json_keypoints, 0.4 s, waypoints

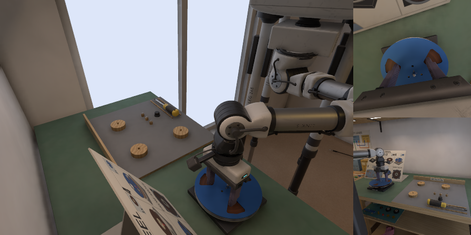R 724 -8 56, 0 0 -100, -29 -96 0, 69. Camera 1074 124 520, -66 -52 -55, -61 79 -1
{"arm": {"points": [725.0, -8.2, 175.6, 737.4, 34.6, 55.7, 711.6, -50.1, 55.5]}}

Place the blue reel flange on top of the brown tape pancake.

{"arm": {"points": [724.8, -8.0, 172.5, 740.0, 41.6, 52.6, 708.9, -57.2, 52.5]}}
